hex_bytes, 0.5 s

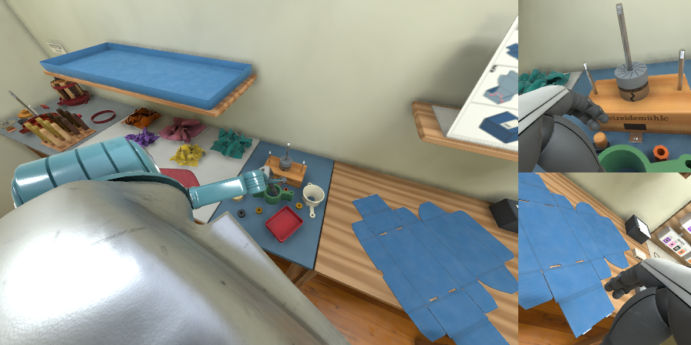R 531 545 -124, 0 100 0, 73 0 68, 96, tips 15 -12 123, 21 106 124, 4 106 125. L 60 603 445, 42 91 8, 18 0 -98, 83, tips 15 2 124, 23 -95 125, 6 -96 125. Base. Head 47 50. Camera 700, 0 77 64, 100 0 0

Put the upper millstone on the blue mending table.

800800800800800800000800800800800800800800800800ABF3CE6CA7487FA98D3FD8077BF8047FF82A8047FF81F800800800800800800
